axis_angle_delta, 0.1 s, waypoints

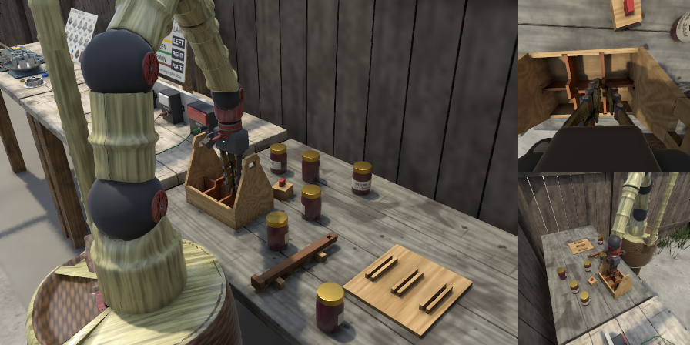R 347 412 83, 1 0 -100, 40 -92 0, 13. Camera 14 -703 767, 30 82 -49, 93 -37 -5

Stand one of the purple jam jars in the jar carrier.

position: 0.2 0.1 1.5; rotation: -0.14 0.98 -0.16 0.5
